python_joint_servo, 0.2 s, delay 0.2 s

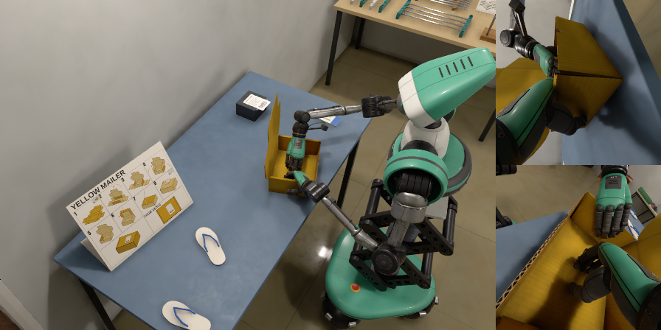R joints 50 27 -51 83 81 -77 -63, 475 -43 17, 1 1 -100, -17 99 1, 29, tips 14 26 124, 21 69 125, 4 71 125, -13 72 122, -27 74 109. L joints 0 26 -15 122 40 -50 -68, 466 107 38, 65 3 -76, -19 97 -12, 11, tips 15 -31 124, 21 -56 124, 5 -58 125, -13 -59 122, -28 -60 110. Torso joints 247. Base. Camera 207 1252 1462, 24 -62 -74, -93 -37 0
right.servo_j([0.865, 0.479, -0.886, 1.457, 1.409, -1.340, -1.101])
right.gripper.move(0.029)
right.move_thumb(0.014, 0.026, 0.124)
right.move_index(0.021, 0.069, 0.125)
right.move_middle(0.004, 0.071, 0.125)
right.move_ring(-0.013, 0.072, 0.122)
right.move_little(-0.027, 0.074, 0.109)
left.servo_j([-0.001, 0.445, -0.266, 2.124, 0.702, -0.880, -1.186])
left.gripper.move(0.011)
left.move_thumb(0.015, -0.031, 0.124)
left.move_index(0.021, -0.056, 0.124)
left.move_middle(0.005, -0.058, 0.125)
left.move_ring(-0.013, -0.059, 0.122)
left.move_little(-0.028, -0.060, 0.110)
torso.move(0.247)
base.move(0.000, 0.000, 0.000)

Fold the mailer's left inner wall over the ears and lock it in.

right.servo_j([0.878, 0.488, -0.878, 1.475, 1.414, -1.365, -1.080])
right.gripper.move(0.034)
right.move_thumb(0.015, 0.023, 0.124)
right.move_index(0.021, 0.070, 0.125)
right.move_middle(0.004, 0.072, 0.125)
right.move_ring(-0.013, 0.073, 0.122)
left.servo_j([-0.027, 0.455, -0.270, 2.098, 0.717, -0.805, -1.243])
left.gripper.move(0.027)
left.move_thumb(0.016, -0.024, 0.124)
left.move_index(0.021, -0.066, 0.125)
left.move_middle(0.005, -0.067, 0.125)
left.move_ring(-0.013, -0.068, 0.122)
left.move_little(-0.028, -0.069, 0.110)
torso.move(0.246)
